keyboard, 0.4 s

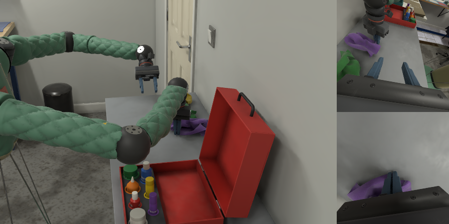R 45 818 1449, 0 100 0, -98 0 18, 2. L -83 691 1618, 14 58 -81, -99 0 -17, 52. Base. Camera 831, 0 45 90, 100 -1 0

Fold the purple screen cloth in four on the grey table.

R> a2 r28 s4 z3
